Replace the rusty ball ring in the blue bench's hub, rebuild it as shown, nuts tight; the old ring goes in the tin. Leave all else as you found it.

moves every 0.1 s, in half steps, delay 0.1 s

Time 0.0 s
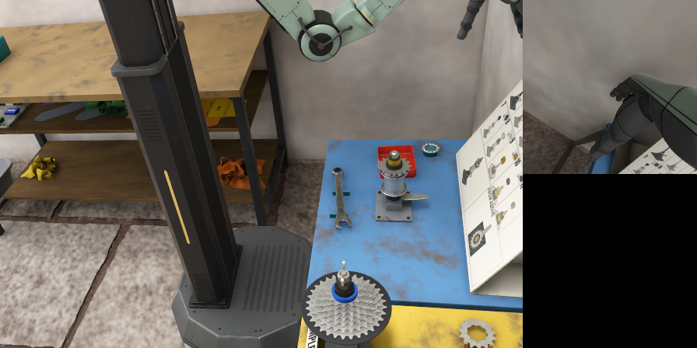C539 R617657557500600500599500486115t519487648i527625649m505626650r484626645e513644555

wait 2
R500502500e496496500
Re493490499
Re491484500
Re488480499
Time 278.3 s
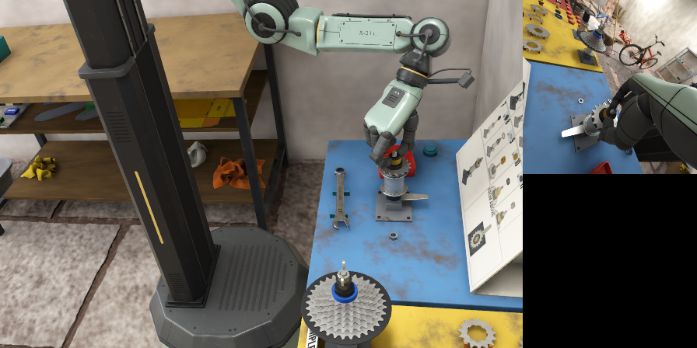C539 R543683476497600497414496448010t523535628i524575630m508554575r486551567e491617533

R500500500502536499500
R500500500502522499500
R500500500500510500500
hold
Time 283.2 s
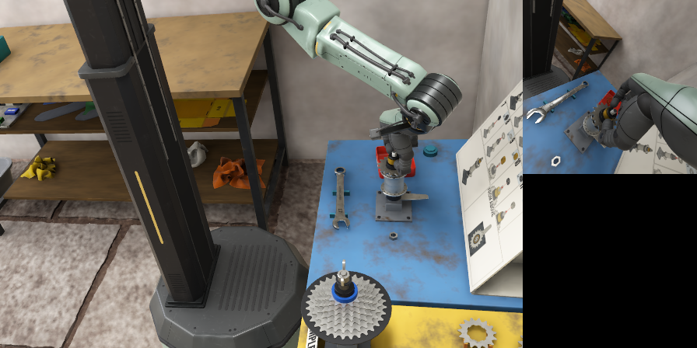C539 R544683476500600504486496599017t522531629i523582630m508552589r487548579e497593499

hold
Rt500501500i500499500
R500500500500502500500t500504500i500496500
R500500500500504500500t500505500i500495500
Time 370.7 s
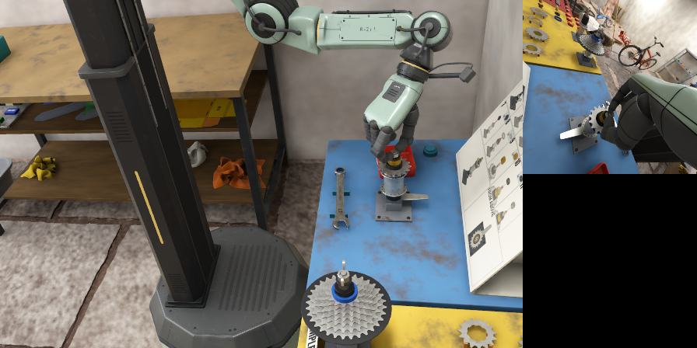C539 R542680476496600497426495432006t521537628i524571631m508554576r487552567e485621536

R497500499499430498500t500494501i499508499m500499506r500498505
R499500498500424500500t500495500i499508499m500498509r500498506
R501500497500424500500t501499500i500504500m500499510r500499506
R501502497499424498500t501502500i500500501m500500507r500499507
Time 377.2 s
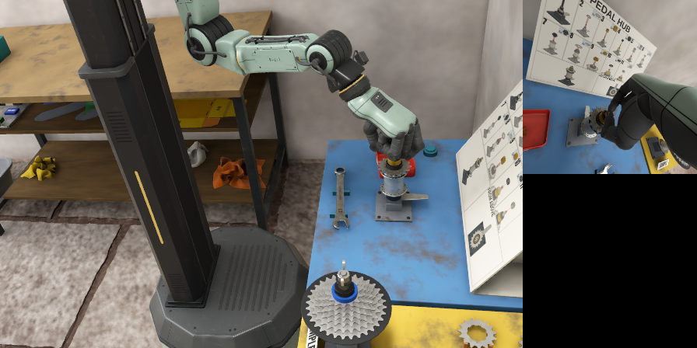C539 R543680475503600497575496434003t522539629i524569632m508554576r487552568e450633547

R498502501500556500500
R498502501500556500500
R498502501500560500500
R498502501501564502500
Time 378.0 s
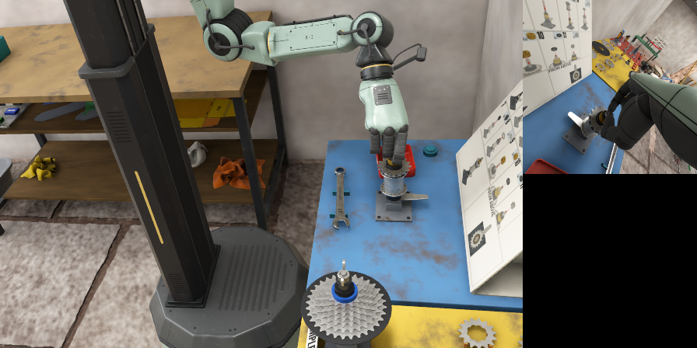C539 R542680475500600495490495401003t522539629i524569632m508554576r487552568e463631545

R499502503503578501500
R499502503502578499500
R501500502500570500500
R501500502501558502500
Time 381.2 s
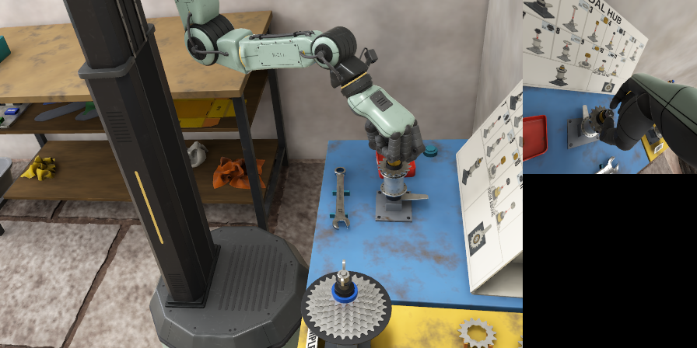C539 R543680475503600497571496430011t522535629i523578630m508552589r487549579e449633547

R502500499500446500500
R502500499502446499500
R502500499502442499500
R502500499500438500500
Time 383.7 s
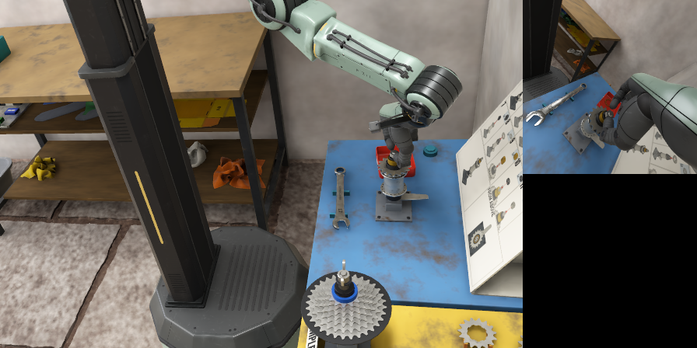C539 R544680476500600504488496599011t522535629i523578630m508552589r487549579e495597501

R500500500500502500500t501504500i501495500
hold
R500500500500502500500t500503500i500495500
R500500500500504500500t500497500i500495500
R500500500500506500500t500497500i500495500
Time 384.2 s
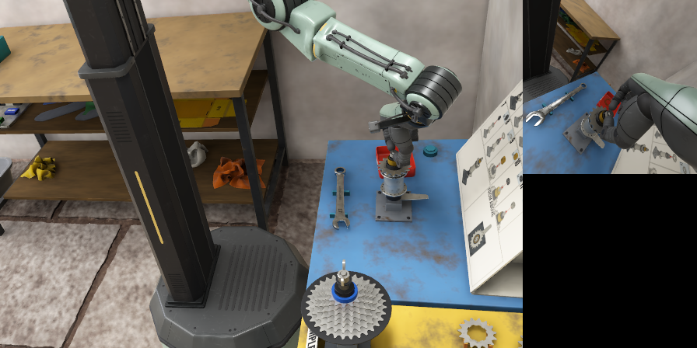C539 R544680476500600504489496599006t522538629i524573631m508552589r487549579e494597501

R500500500500512500500t500501498i500497498
R500500500500520500500t501511495i502490494m500500497r500500498
R501500497500534500500t502519491i503484490m500500496r500500496
R500500496500546500500t503520490i504483489
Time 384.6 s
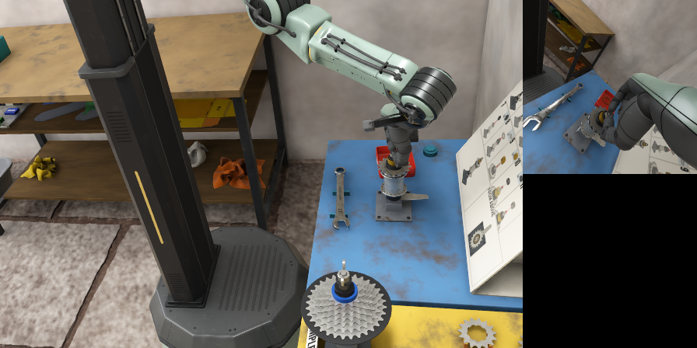C539 R544680477500600504499496600004t522538628i524569630m508552589r487549579e492600502

R498500496500560500500t503521490i502480488m500500496r500500496
R497500499499570498500m500500496r500500497
R501500497499576498500m500500496r500500497
R502502495502578499500m500500496r500501497
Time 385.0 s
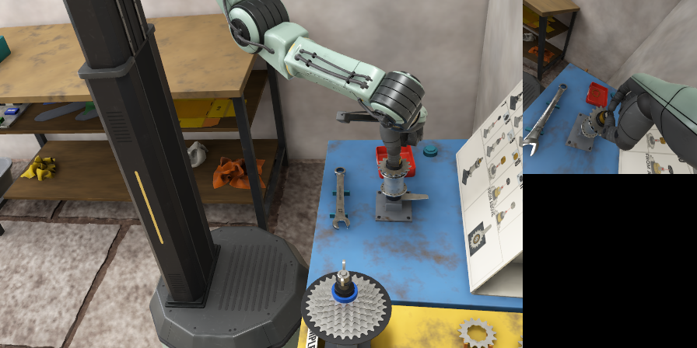C539 R544680476502600503548496588002t520539628i525569631m508552583r487549573e476615511

R502502495501576497500
R500502496499576498500m500500496r500501497
R500502496500576500500
R500502496500576500500m500501497r500501497
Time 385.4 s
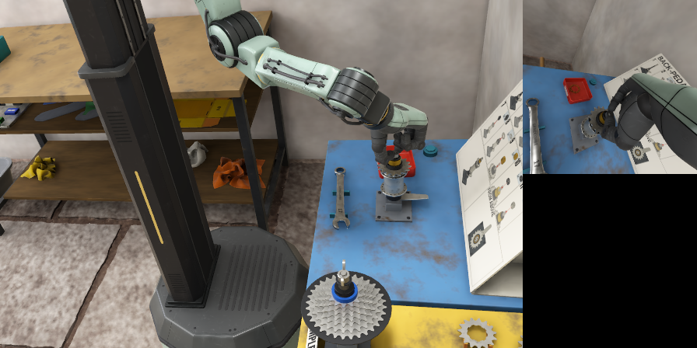C539 R544679475504600503584496554002t521539628i525569631m508552579r487550571e466624520

R498502496497574499500
R498502496497572499500
R498502496500568500500t505521489m500501499r500501499
R496502497500564500500
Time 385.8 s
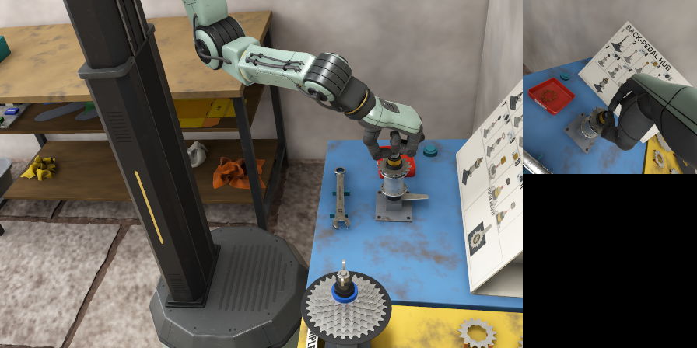C539 R544680475504600500600496500003t521539628i525569631m508553576r487551568e456631535

R496502497499560498500
R497502499498558501500
R497502499498556501500
R497502499500556500500
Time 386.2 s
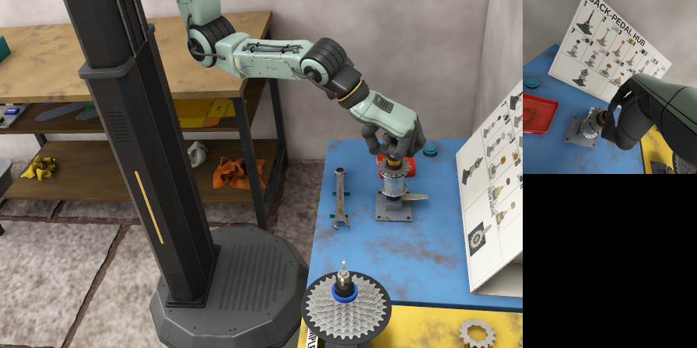C539 R544680475504600498587496450003t521539628i525569631m508554575r487551567e450633546

R497502499500556500500
R497502499500554500500
R497502499500554500500
R497502499500556500500
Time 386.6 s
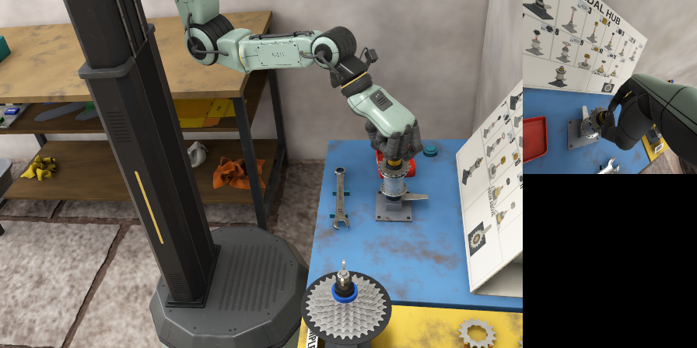C539 R543680475503600496559495419003t521539628i525569631m508554575r487551567e450633548

R496502500500558500500
R496502502501562502500
R496502502501564502500
R496502502500570500500
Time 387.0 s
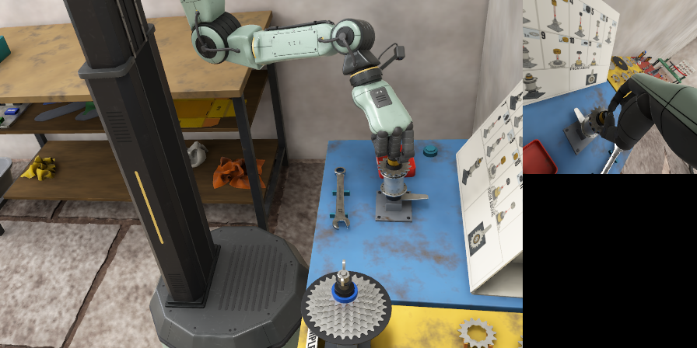C539 R543680475501600495518495402003t521539628i525569631m508554575r487551567e458632546

R496502502502574499500
R499502503502576499500
R499502503501576502500
R499502503501576502500
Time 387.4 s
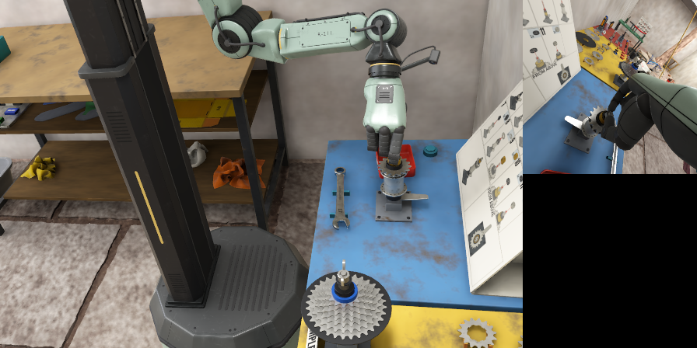C539 R542680475499600495469495405003t521539628i525569631m508554575r487551567e469629543

R499502503503574501500
R499500503502566499500
R499500503500554500500
R499500503500538500500
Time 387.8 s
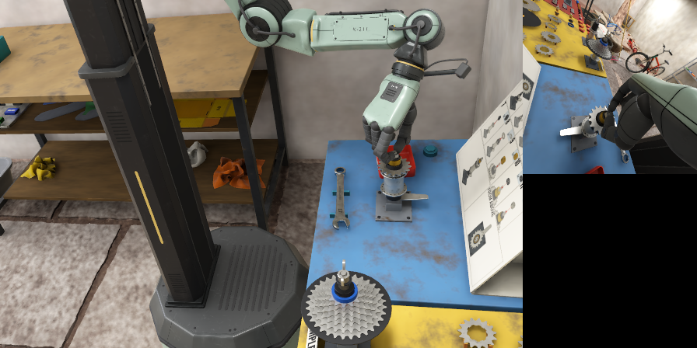C539 R542680476497600497424495435003t521539628i525569631m508554575r487551567e486620536

R498500501502524499500
R498500501502512499500
hold
hold
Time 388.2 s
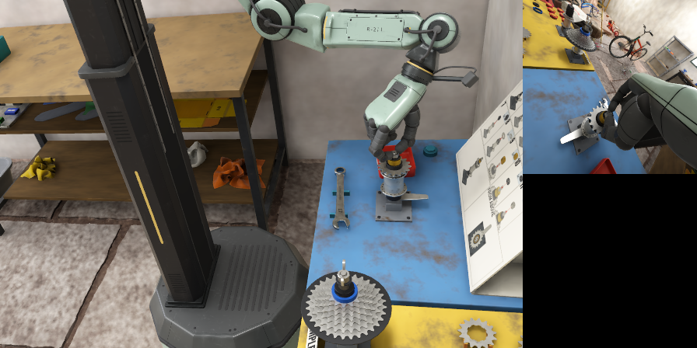C539 R542680476496600497412495452003t521539628i525569631m508554575r487551567e492616532

R498500501500498500500t503512495i502488493
R500500500500494500500t500501500i500499500
R500500500502488499500t500499500i500501500
R500500500502482499500
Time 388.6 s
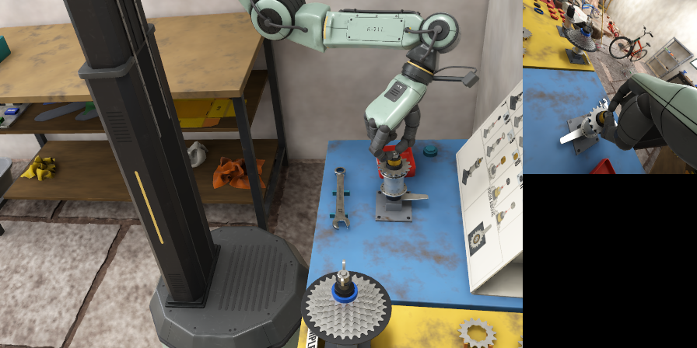C539 R542679476496600498414495449004t522538629i525570631m508554575r487551567e491617532

R499502498499470498500t500499500i500501500
R499502498499456498500t500499500i500501500
R499500498500442500500t500495500i500505500
R499500498500430500500t500494500i499509499m500499506r500498505
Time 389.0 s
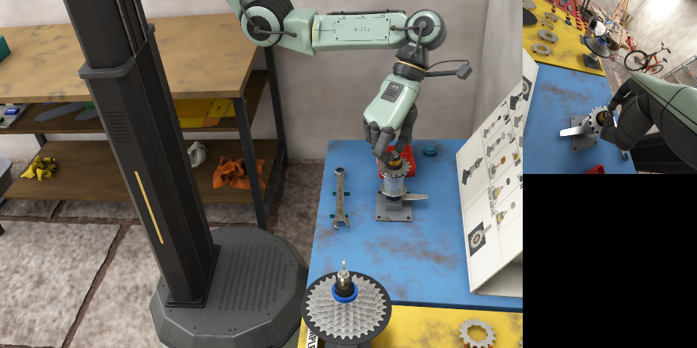C539 R542680476497600497435496424008t522536629i525572631m508554575r487551567e482623537

R498500496499424498500t500495500i499507499m500498509r500499506
R498500496499422498500t500499500i499503499m500499510r500500508
R501500497499422498500t500503500i499499500m500500507r500499507
R503498496497424499500m500500505r500499506
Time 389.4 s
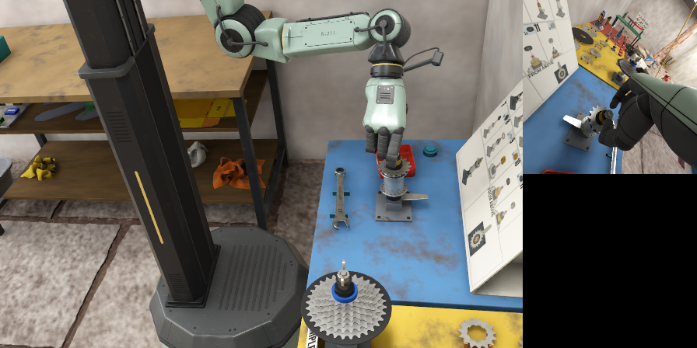C539 R542680475498600497480497402015t522532629i524579630m508552585r487550574e469629543

R503498496498428496500i500499500r500498504
R501498497498432496500m500500502
R501498497499436498500
R504498498499440498500
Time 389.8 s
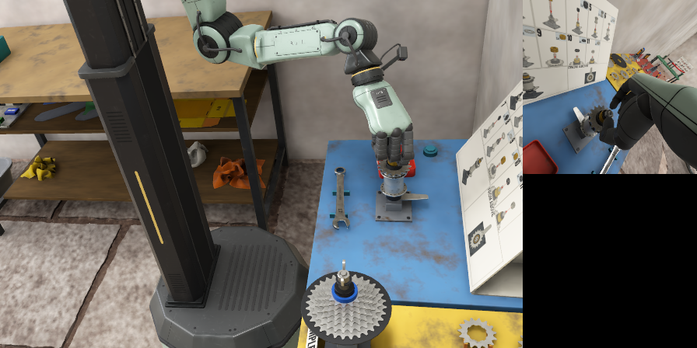C539 R542680475501600496533496406011t522535629i523578631m508552589r487548579e455633547

R504498498499442498500
R504498498499444498500
R503498496501446497500
R501500497501446497500
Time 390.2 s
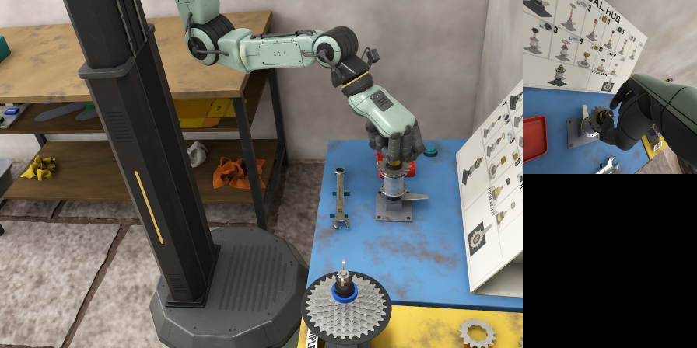C539 R543680475502600497570496428011t522535628i523578630m508552589r487548580e450633547

R502500499499446498500
R504498498499446498500
R504498498502444499500
R502500499502440499500
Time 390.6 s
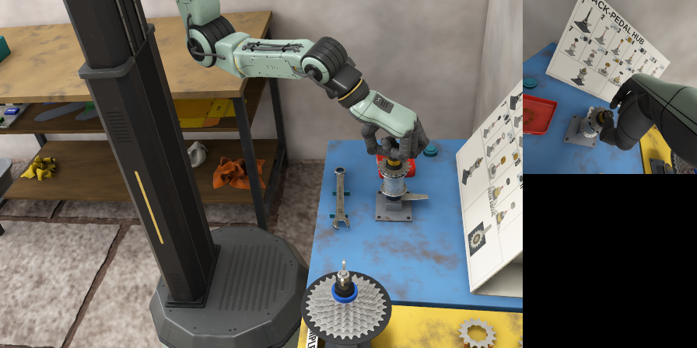C539 R544680474504600498593495463011t522535628i523578630m508552589r487548580e451633544

R502500499500438500500
R502500499500434500500
R503500501501430502500
R503500501501426502500
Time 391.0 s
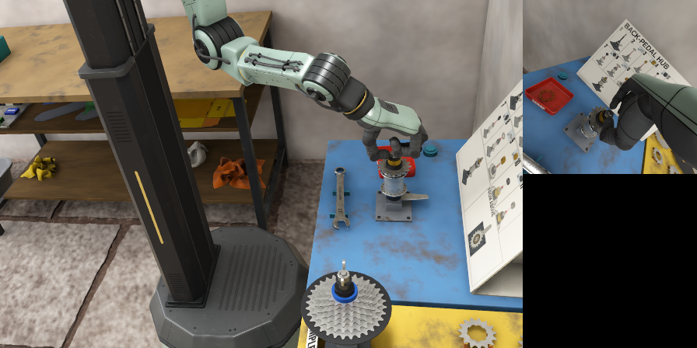C539 R544680475504600500598496518011t522535628i523578630m508552589r487548580e459629531

R503498501501424502500
R503498501501424502500
R501500502501424502500
R500500504501424502500
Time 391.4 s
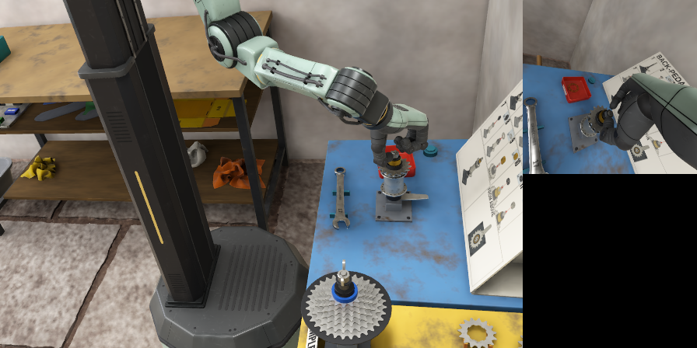C539 R545680475504600502577496564011t522535628i523578630m508552589r487548580e467623519

R502498504501424502500
R502498504501426502500
R500500504501428502500
R499500503499436503500
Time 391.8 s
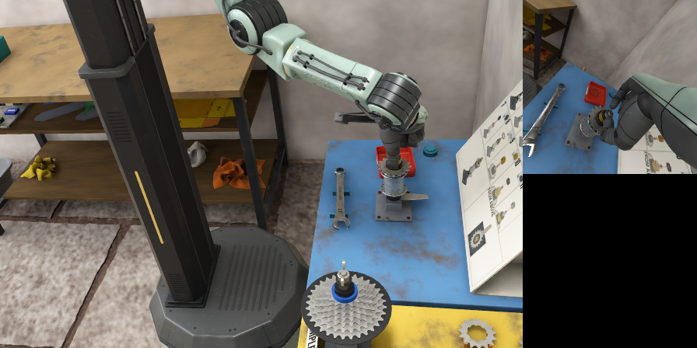C539 R545680476502600504530495595011t522535628i523578630m508552589r487548580e481611507

R499498503499446503500
R499498503501460502500
R501498502500474500500
R500498500498486501500
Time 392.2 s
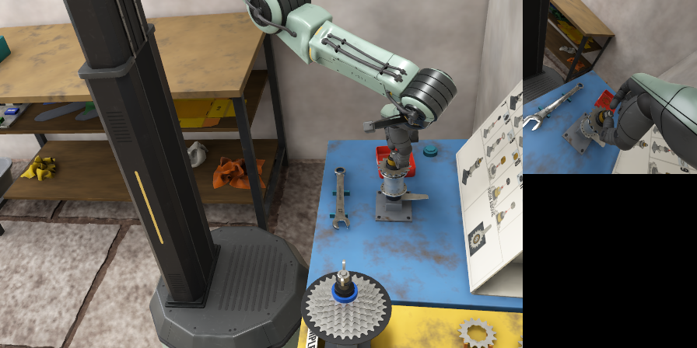C539 R544680476500600505494495600011t522535628i523578630m508552589r487548580e493599501

hold
R498500501
hold
Ri500499500
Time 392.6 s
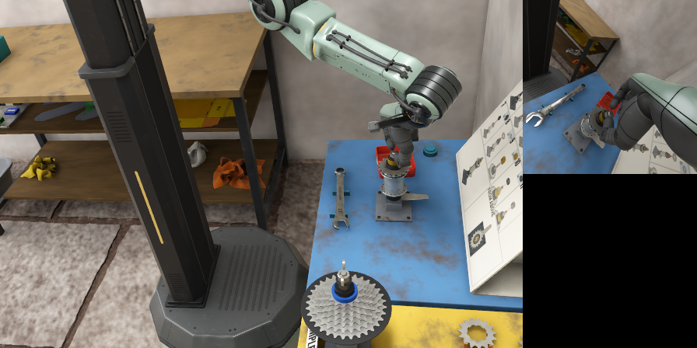C539 R544680476500600504490496599011t522535628i523578630m508552589r487548580e494597501

Rt500504500i500496500
R500500500500502500500i501495500
Ri501495500
R500500500500502500500t501502500i501495500
R500500500500504500500t500497500i500495500
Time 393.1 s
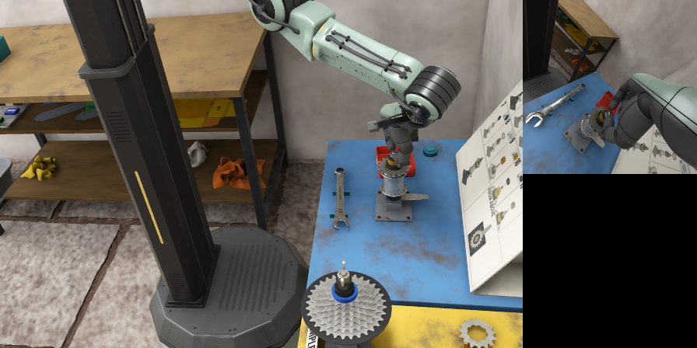C539 R544680476500600504491496599006t522538629i524573631m508552589r487548580e494597501

R500500500500506500500i500495500
R500500500500510500500t501505497i501495497m500500499r500500499
R501500497500518500500t502514494i503488493m500500496r500500497
R501500497500532500500t503521490i504483488r500500496
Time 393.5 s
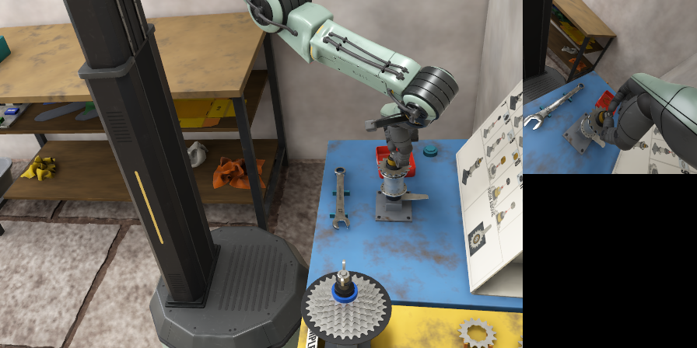C539 R544680477500600504497496600004t522538628i525569630m508552589r487548579e492600502

R501500497500544500500i503482488m500500496
R500502496499558498500t503521490i503480487m500500496r500500497
R500502496499570498500m500500496r500500497
R500502496500574500500m500500496r500500497
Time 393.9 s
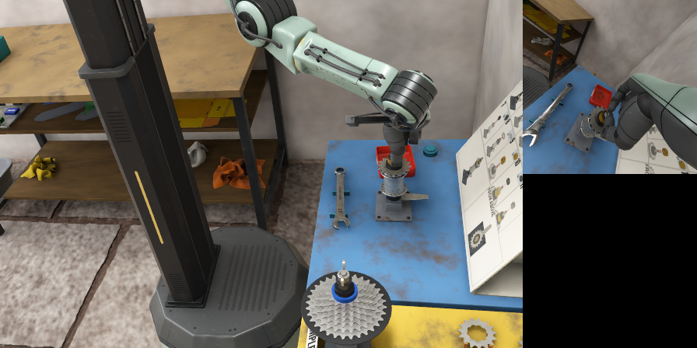C539 R545680476501600504528496596003t522539628i525569631m508553584r487548575e484608505

R500502496502576499500m500500496r500501497
R498502496501576497500i504479486m500500496r500501497
R498502496499576498500
R498502496500576500500m500501497r500501497
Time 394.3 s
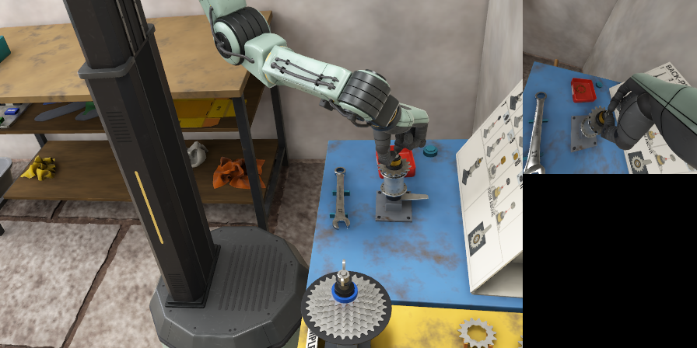C539 R545679475503600503575496566002t522540628i525570631m508553579r487549571e470621516

R498502496500576500500
R498502496499574498500
R498502496497572499500r500502499
R498502496498570501500
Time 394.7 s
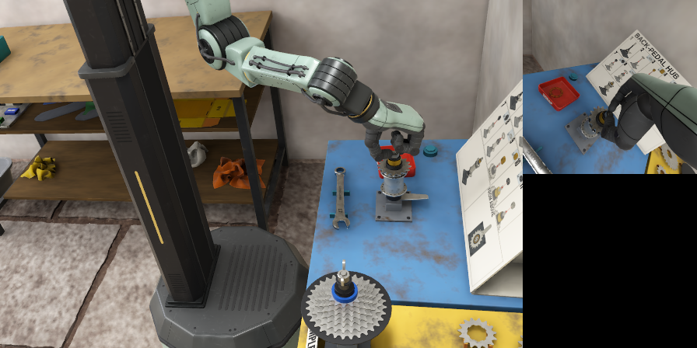C539 R544679475504600501600496508003t521540628i524570631m508554576r487550568e456630535

R496502497500566500500
R497502499499562498500i505480487r499500499
R497502499499558498500t504520490
R497502499500554500500t504521489i505479486
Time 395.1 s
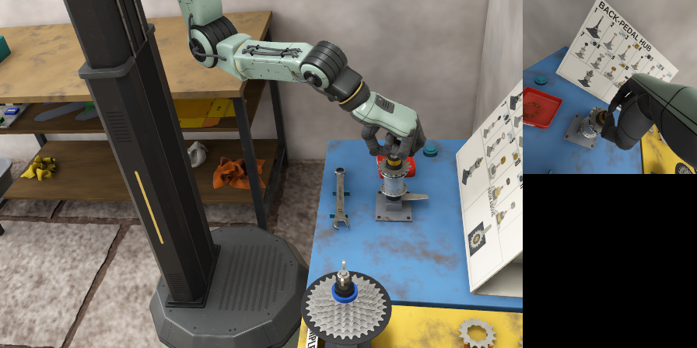C539 R544679475504600498592495460003t521540628i524570631m508554576r486552567e450633544

R497502499500554500500
R497502499500554500500t503517492i504482489m500501499
R497502499500554500500t503513494i503486492m500501498r500501499
R497502499500556500500t502510495i502488493
